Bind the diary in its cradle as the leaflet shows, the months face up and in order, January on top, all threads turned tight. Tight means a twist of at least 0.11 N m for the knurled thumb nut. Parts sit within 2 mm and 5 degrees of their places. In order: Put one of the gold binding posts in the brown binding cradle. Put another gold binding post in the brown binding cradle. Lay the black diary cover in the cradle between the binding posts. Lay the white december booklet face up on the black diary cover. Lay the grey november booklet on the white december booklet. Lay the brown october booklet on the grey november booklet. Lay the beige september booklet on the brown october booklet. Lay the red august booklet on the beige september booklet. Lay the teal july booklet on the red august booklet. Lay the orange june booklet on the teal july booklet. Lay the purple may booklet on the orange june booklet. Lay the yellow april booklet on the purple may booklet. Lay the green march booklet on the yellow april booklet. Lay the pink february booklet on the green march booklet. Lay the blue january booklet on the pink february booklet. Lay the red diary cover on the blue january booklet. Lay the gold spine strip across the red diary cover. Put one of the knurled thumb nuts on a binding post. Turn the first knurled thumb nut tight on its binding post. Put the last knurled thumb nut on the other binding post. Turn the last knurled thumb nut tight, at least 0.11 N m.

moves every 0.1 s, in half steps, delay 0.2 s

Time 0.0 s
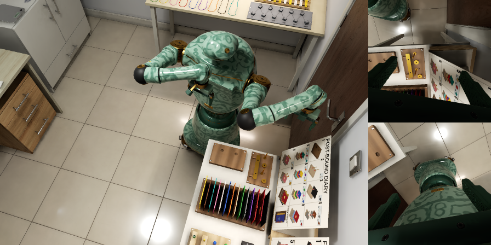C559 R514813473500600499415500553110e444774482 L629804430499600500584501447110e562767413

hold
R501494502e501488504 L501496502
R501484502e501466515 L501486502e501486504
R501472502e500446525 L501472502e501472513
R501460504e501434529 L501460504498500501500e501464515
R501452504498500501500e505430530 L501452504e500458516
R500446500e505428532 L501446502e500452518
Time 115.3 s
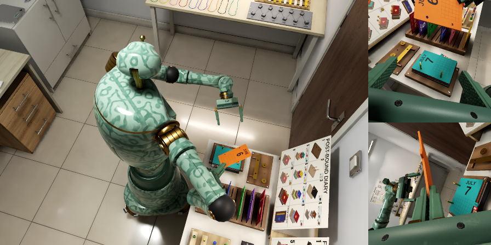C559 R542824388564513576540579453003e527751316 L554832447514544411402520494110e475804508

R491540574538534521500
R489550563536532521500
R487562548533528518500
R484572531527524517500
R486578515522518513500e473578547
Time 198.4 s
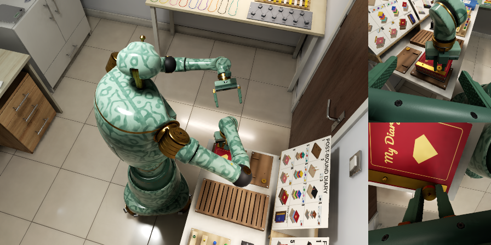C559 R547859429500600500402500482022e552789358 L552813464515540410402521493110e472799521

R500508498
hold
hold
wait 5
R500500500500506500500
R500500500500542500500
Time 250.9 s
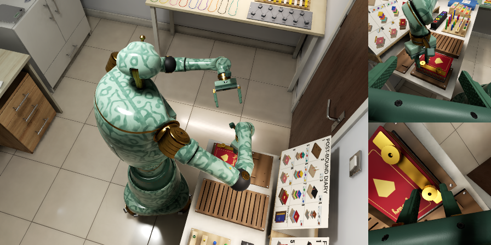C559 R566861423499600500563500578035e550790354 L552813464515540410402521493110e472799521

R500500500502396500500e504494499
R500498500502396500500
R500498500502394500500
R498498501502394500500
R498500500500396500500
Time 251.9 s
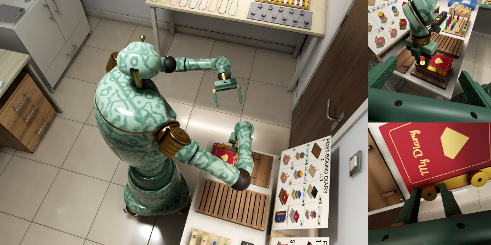C559 R566861424500600500402500517035e551790355 L552813464515540410402520493110e472800521

hold
hold
R498498500500544500465
R498498500500588500500
R500500500500606500500
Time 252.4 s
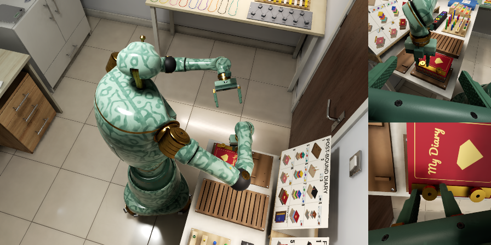C559 R566861424500600500400500499035e551790355 L552813464515540410402520493110e472800521

R500500500498606500500
R498500500498604500500
R499500498498606500500
R499500498500606500500
R499500498500604500500
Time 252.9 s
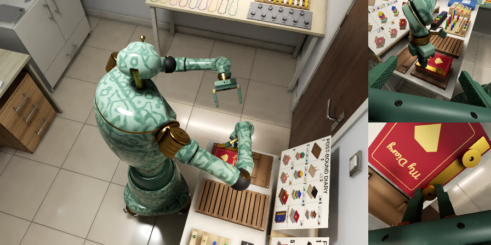C559 R566861424500600500438500579024e551790355 L551813464515540410402521493110e472800521

R499500498498604501500
R499500498498606501500
R499500498498606501500
R499500498498606501500
R499500498498604501500
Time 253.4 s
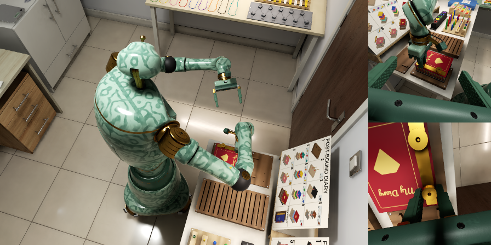C559 R566861423500600501532499595024e551790354 L552813464515540410402520493110e472800521

R497500497498604501500
R496500499498606500500
R496500499498606501500
R496500499498606501500
R496500499500606502500
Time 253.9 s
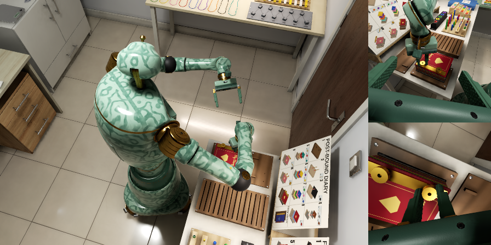C559 R566861423501600501599499515024e551789354 L552813464515540410402520493110e472800521

R498500500500604502500
R498500500500606502500
R498500501500606502500
R498500501500606500500
R498500501498606500500
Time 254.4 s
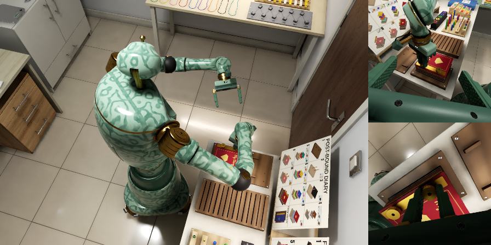C559 R566861423500600500573500432024e551789354 L551813464515540410402521493110e472800521

R498500500500606500500
R498500500500606500500
R498500500500606500500
R498500500500606502500
R500500500500598502500
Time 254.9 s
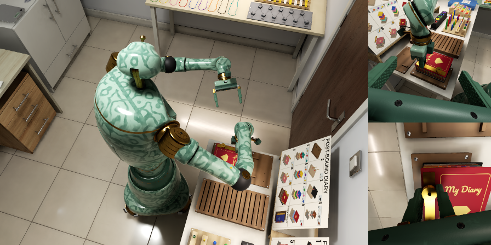C559 R566861423500600500483500401024e551789354 L552813464515540410402520493110e472800521

R498500500498562501500
R498500500498522500500
hold
hold
R498500500500456500511
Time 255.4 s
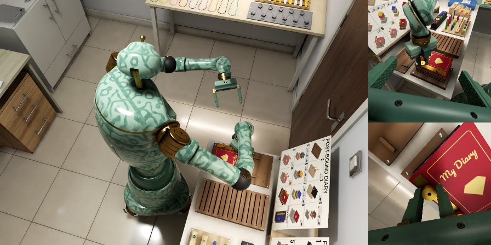C559 R566861424500600500425500433024e551789355 L552813464515540410402520493110e472800521

R499500498500412502500
R499498498500394502500
R500498500502394500500
R500498500502394500500
R500498500502394500500
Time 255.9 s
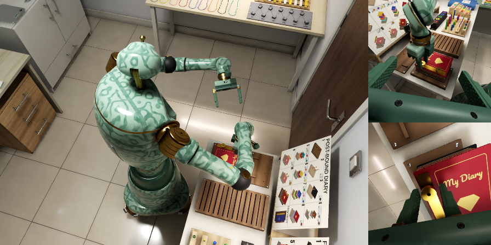C559 R566861423500600500478500402035e551789354 L552813464515540410402520493110e472800521

R500498500502396500500
R500500498500394500500
R500500498500396500500
R500500500502396500500
R500498500502394500500
